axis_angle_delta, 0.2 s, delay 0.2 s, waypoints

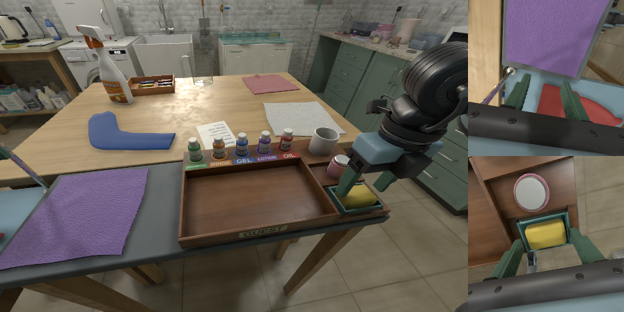R 411 -299 57, 0 1 -100, 1 -100 -1, 76. L 481 341 147, -1 0 -100, -100 -1 1, 49. Base. Head -9 42. Camera 234 -13 338, 73 -11 -67, -15 -99 0

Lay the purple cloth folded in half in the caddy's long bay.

right position: 0.1 1.0 3.4; rotation: 0.77 -0.31 0.55 0.4
left position: 0.2 0.0 -0.8; rotation: 0.47 -0.09 0.88 0.2
base: 0.1 0.0 0.0
